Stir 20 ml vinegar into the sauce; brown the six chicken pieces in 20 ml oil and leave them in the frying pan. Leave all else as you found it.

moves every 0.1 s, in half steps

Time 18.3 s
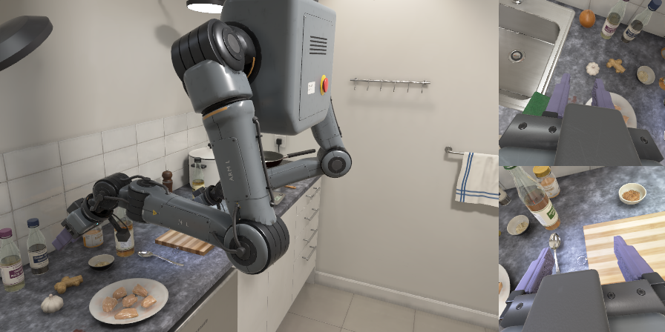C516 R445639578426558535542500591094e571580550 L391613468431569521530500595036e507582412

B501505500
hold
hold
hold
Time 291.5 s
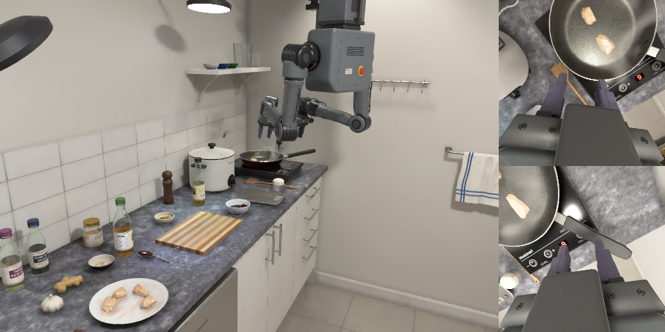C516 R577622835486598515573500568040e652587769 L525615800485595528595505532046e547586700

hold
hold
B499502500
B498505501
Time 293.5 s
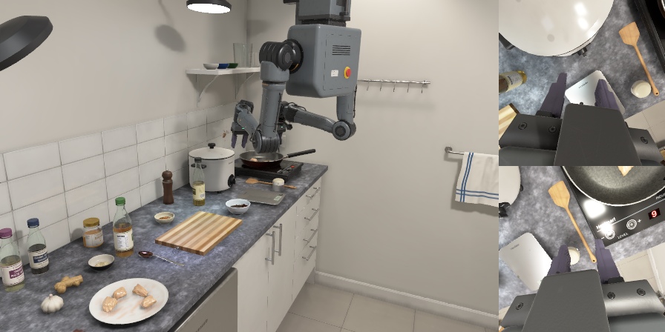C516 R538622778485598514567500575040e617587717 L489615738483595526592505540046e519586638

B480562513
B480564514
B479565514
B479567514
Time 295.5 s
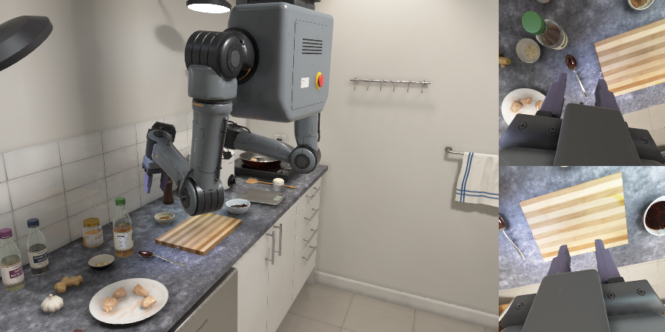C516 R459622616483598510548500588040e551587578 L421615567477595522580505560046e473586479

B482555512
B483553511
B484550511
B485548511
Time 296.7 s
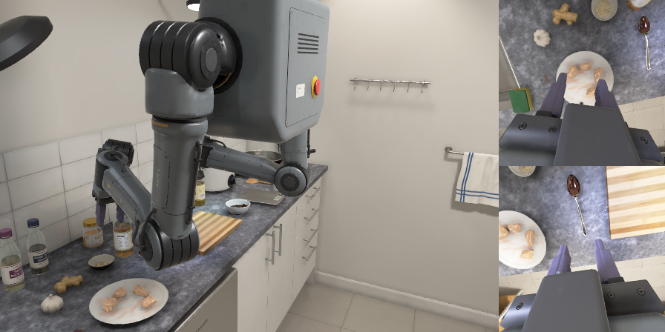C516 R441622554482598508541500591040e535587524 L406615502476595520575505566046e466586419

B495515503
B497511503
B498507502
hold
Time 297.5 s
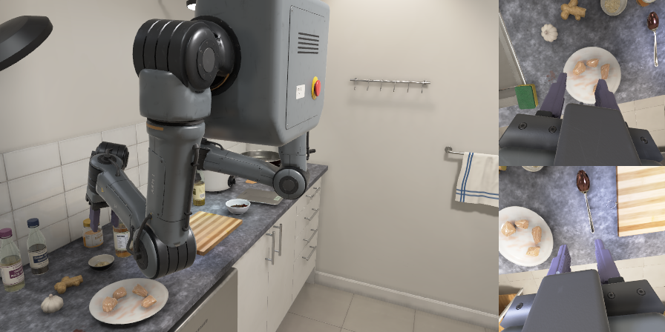C516 R439622548482598508540500592040e534587518 L405615496476595520574505567046e465586413

L501526498495510497505
L501554498490520497500
L502576497487528495500
L501592494483534493500
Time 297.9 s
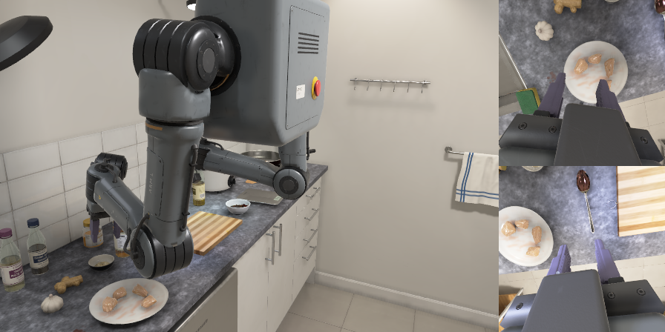C516 R439622548482598508540500592040e534587518 L405623495479596517581507558049e464586413

L501600494481538494500
L500600496481538494500
L500598496480538495500
L500596496481536496500
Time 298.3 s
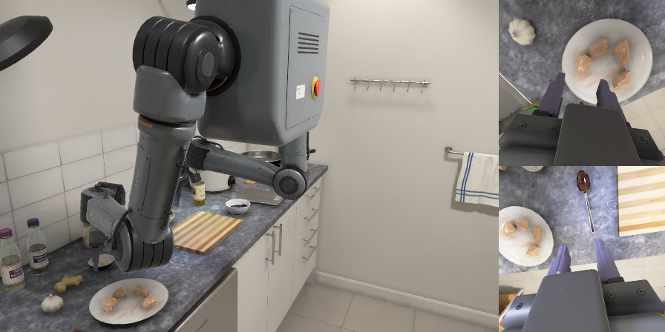C516 R439622548482598508540500592040e534587518 L406648494488599505596510528051e453584414

L499592493483532497500
L499584493485528498500
L498570495489518499500
L497556498496508500500
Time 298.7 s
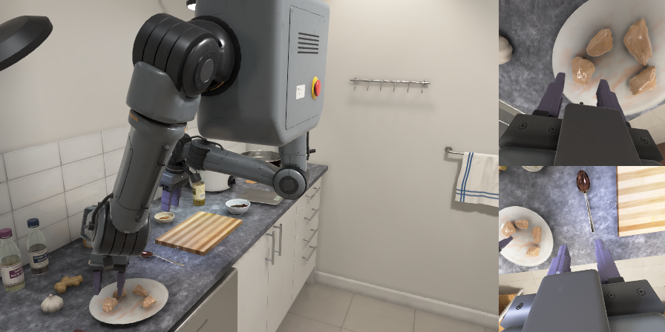C516 R439622548482598508540500592040e534587518 L405667492490599496599510507051e443580420

L497544498
L497536498
L498522499
hold
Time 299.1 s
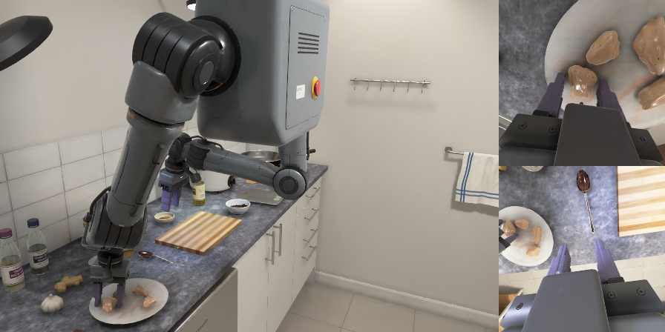C516 R439622548482598508540500592040e534587518 L405675492490599496599511506051e442578423

hold
hold
L500500500500502500497
L500500500500502500496
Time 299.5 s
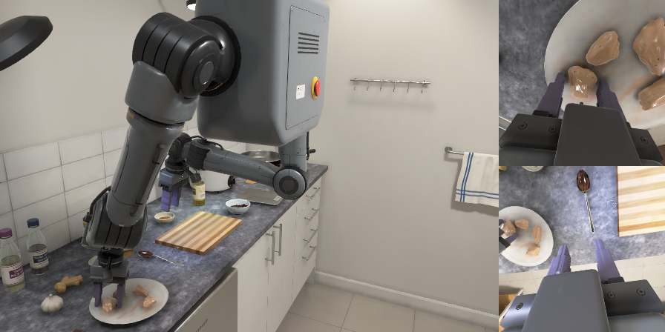C516 R439622548482598508540500592040e534587518 L405675492490599496599511505051e442578423

hold
hold
hold
L500500500500500500497
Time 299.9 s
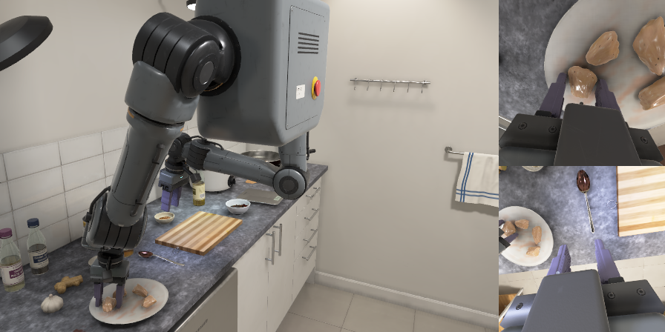C516 R439622548482598508540500592040e534587518 L405675492490599496599511505047e442578423

hold
L500500500500500500497
hold
L500498500500500500497
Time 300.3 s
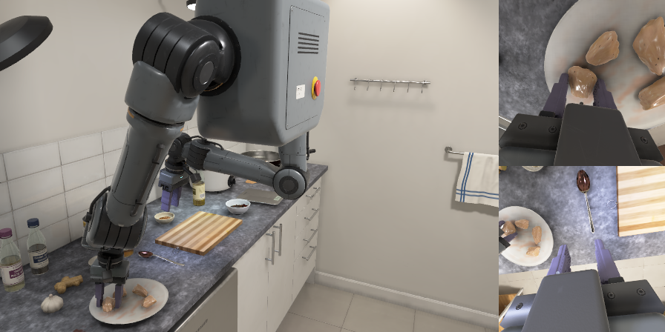C516 R439622548482598508540500592040e534587518 L405675492490599496599511505041e442578423

hold
L500500500500500500497
hold
L500500500500500500497
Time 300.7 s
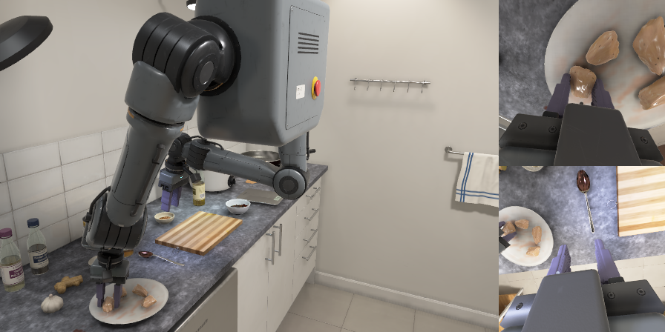C516 R439622548482598508540500592040e534587518 L405675492490599496599511505035e442578423

hold
L500500500500500500497
hold
L500500500500500500497
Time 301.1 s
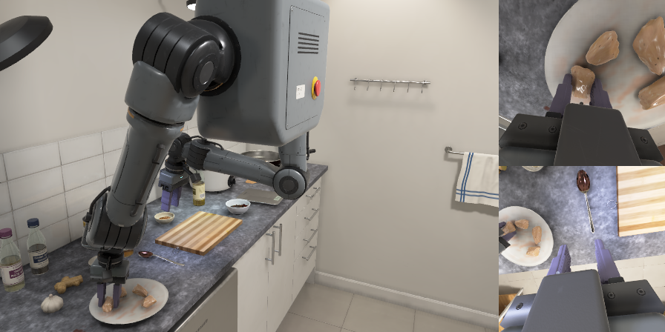C516 R439622548482598508540500592040e534587518 L405675492490599496599511505031e442578423

hold
hold
R493518484499502497504 L500478500
R486536467500506496500 L500454500501498498500
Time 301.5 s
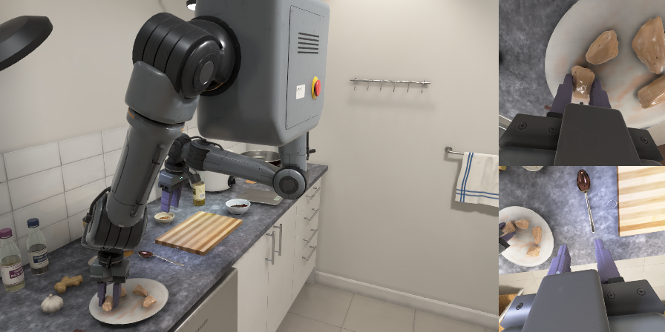C516 R439624547483598508540500592040e534587519 L405673492490599496599511505029e442578422

R479552451501508494500 L498438492503494499500
R474564444499510493500 L497430485506488501500
R474570437498512492500 L491422467512476502500
R471568433498512492500 L485420453517464503500
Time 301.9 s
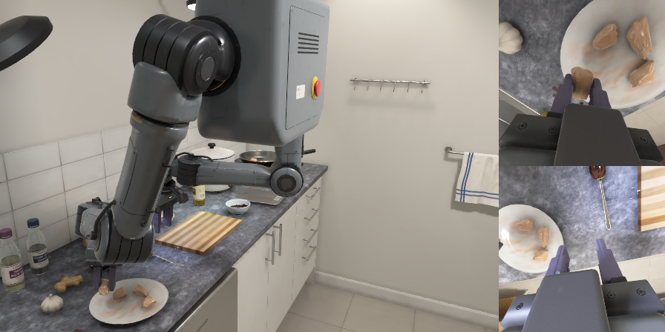C516 R433637535489599509547497588044e530587524 L404657489489599501598511516029e448582413

R473568434498510492500 L484420443520458505500
R472568436499510493500 L482418442522456506500
R474570437499510493500 L483418440520454505500
R473568439498510492500 L482420442519454506500
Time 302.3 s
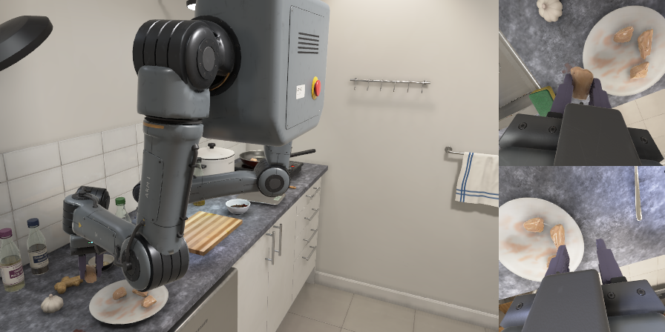C516 R427653521496599509554494584044e519587522 L400639476483598512587509548029e465587404

R475566442498510492500 L481420441518452505500
R478564449498508495500 L480418438515452506500
R487558470499504497500 L483418440515452506500
R493550487498502499500 L483422440515454506500
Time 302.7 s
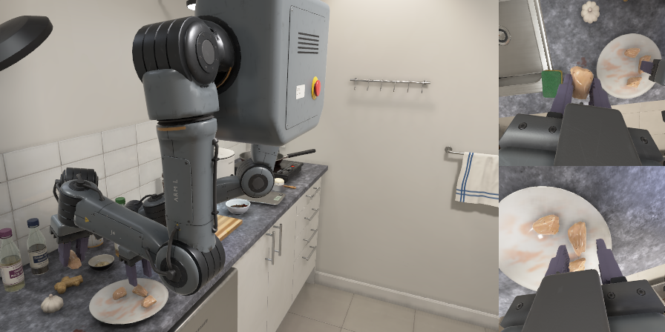C516 R423667510501600508558492581044e507585515 L396621462473595517564504577029e480587405

R498544499498502499500 L485434450513460505500
R499536502 L488448461510470503500e523498520
R500520500 L494472478505484503500e511498513
hold
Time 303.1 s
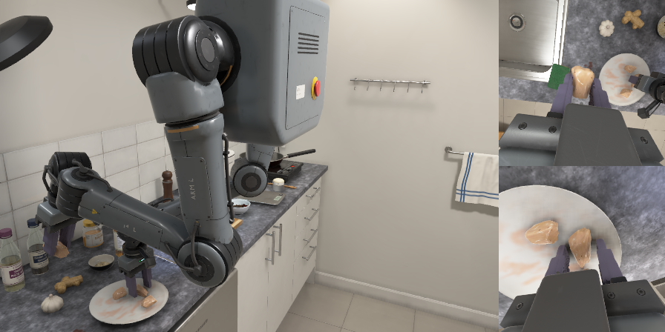C516 R422675510502600508559493580044e503584513 L393610454467593517545499589029e487586409

hold
hold
hold
hold
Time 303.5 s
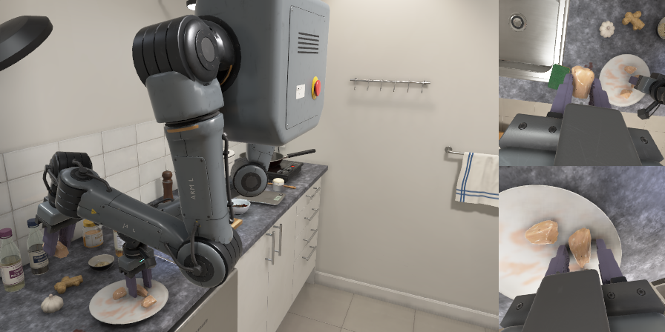C516 R422675510502600508559493580044e503583513 L393610454466593517545500589029e486586409

R501500503 L499500502
hold
hold
hold
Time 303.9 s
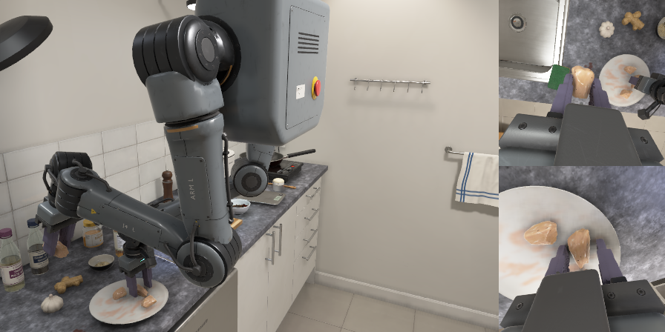C516 R422675510502600508559493580044e504584513 L393610454466593517545500589029e486586409

R500500500500500500497
R500500500500500500496
hold
hold
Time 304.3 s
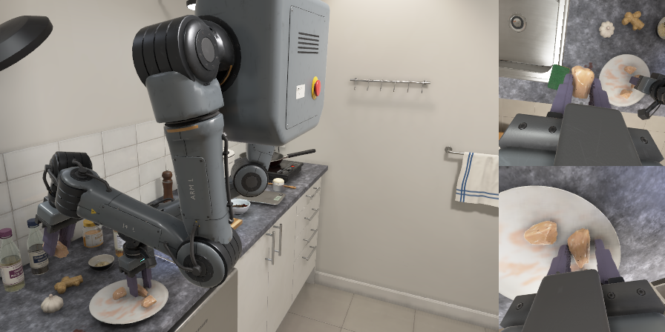C516 R422675510502600508559493580040e504584513 L393610454467593517545500589029e486586409

R500500500500500500497
hold
R500500500500500500497
hold
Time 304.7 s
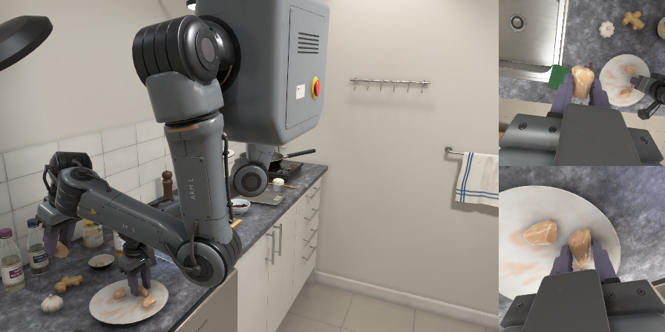C516 R422675510502600508559493580034e504584513 L393610454467593517545500589029e486586409

R500500500500500500497
hold
R500500500500500500497
hold
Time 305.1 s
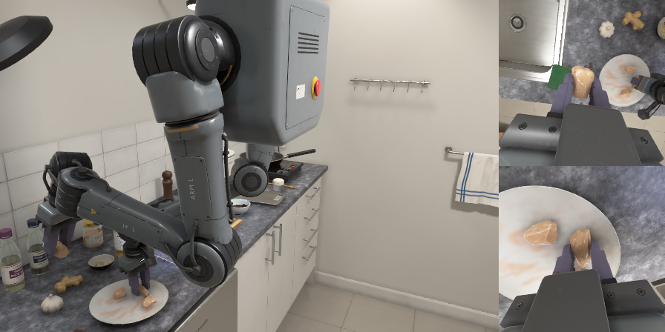C516 R422675510502600508559493580028e504584513 L393610454467593517545500589029e486586409

R500500500500500500497
hold
R500500500500500500497
hold
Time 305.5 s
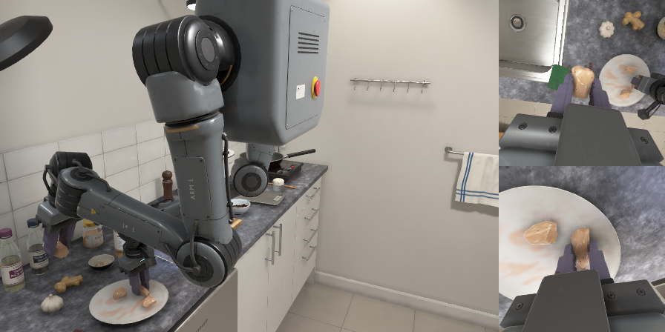C516 R422675510502600508559493580024e504584513 L393610454467593517545500589029e486586409

hold
R500500500500500500497
hold
hold
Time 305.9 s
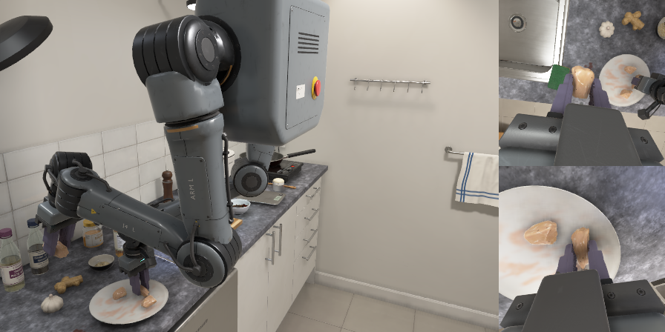C516 R422675510502600508559493580022e504584513 L393610454467593517545500589029e486586409

R500476500
R500450500500498500500
R500430500500488500500
R498418496500472500500
